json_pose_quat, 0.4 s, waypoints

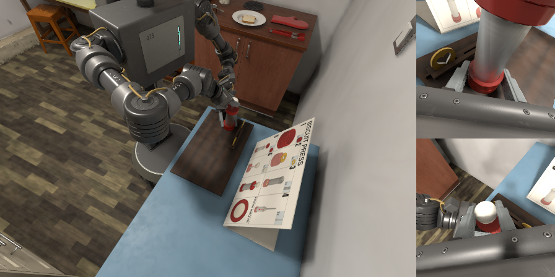R 442 95 182, 31 69 -65, 91 -41 0, 36. L 442 93 26, 69 -59 -41, -65 -76 0, 56. Base. Camera 760 -488 790, -36 47 -81, 75 66 5
{"right": {"position": [0.442, 0.095, 0.182], "rotation": [0.227, -0.764, -0.493, -0.348], "gripper": 0.036}, "left": {"position": [0.442, 0.093, 0.026], "rotation": [0.188, 0.786, -0.293, 0.510], "gripper": 0.056}, "base": [0.000, 0.000, 0.000]}

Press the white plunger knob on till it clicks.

{"right": {"position": [0.442, 0.095, 0.168], "rotation": [0.226, -0.765, -0.494, -0.346], "gripper": 0.000}, "left": {"rotation": [0.190, 0.787, -0.291, 0.510], "gripper": 0.046}}
